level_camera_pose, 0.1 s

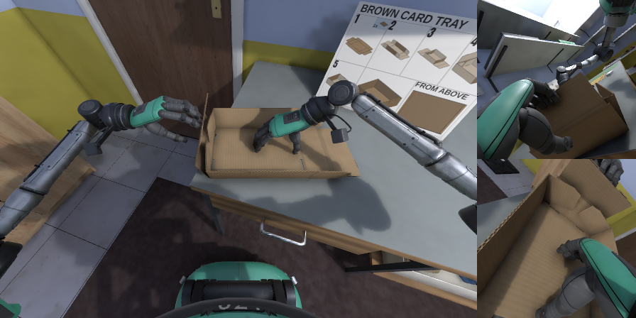R 114 421 322, -3 100 1, -100 -3 8, 96, tips 15 -10 123, 21 106 124, 4 107 125, -13 107 121, -28 104 102. L -129 335 315, 79 62 1, -62 79 1, 63, tips 15 -8 124, 22 -86 126, 4 -86 125, -12 -86 122, -27 -88 109. Base. Head 0 44. Camera 1217, 0 83 56, 100 0 0
R529605330497600501400497508096t500500500i500500500m500500500r500500500l500500500 L468584329579562501438579501063t500500500i500500500m500500500r500500500l500500500 B500500500 E500500

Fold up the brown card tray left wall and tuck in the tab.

R528604330495600501401495511096t500503501r500499500l500500501 L465584329579562500438579501064
